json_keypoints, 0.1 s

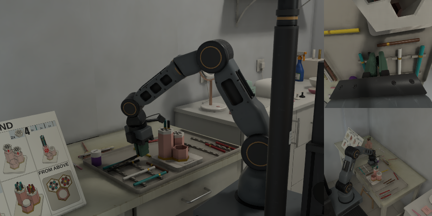R 484 94 63, 0 -20 -98, -100 9 -2, 9. Base. Camera -386 956 537, 65 -72 -25, -75 -66 -2
{"arm": {"points": [483.4, 117.8, 180.6, 497.9, 92.8, 63.3, 469.2, 95.6, 62.7]}, "base": [0.0, 0.0, 0.000]}

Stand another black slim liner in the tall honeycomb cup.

{"arm": {"points": [479.7, 129.7, 211.3, 496.5, 88.5, 99.0, 470.2, 89.9, 97.7]}, "base": [-0.1, 0.0, 0.000]}
